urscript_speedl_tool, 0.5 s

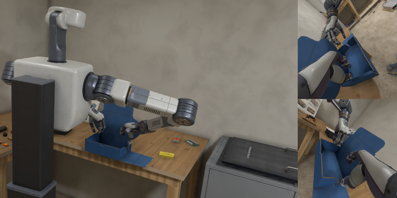R -61 669 1609, -23 91 35, -52 -42 75, 57, tips 15 10 124, 25 83 125, 6 82 125, -10 41 65, -22 40 59. L -238 672 1686, 6 99 11, -95 3 30, 14, tips 15 -33 124, 23 -61 125, 6 -62 125, -10 -40 66, -22 -39 59. Base. Camera 1630, 3 26 97, 99 -10 0

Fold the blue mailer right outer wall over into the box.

speedl(in_tool([0.026, -0.201, -0.020, -0.55, -0.04, 0.47]), a=5) # right
rq_move(95) # right
set_thumb([0.000, -0.003, 0.003]) # right
set_index([-0.002, 0.004, 0.000]) # right
set_middle([0.000, 0.003, 0.000]) # right
set_ring([0.000, 0.000, 0.000]) # right
set_little([0.001, -0.002, 0.003]) # right
speedl(in_tool([-0.008, -0.071, 0.063, 0.00, -0.10, -0.26]), a=5) # left
rq_move(255) # left
set_thumb([0.000, -0.012, 0.000]) # left
set_index([0.000, 0.015, 0.000]) # left
set_middle([0.000, 0.013, 0.000]) # left
set_ring([0.000, 0.000, 0.000]) # left
set_little([0.000, 0.000, 0.000]) # left
set_base([0.000, 0.000, 0.000])
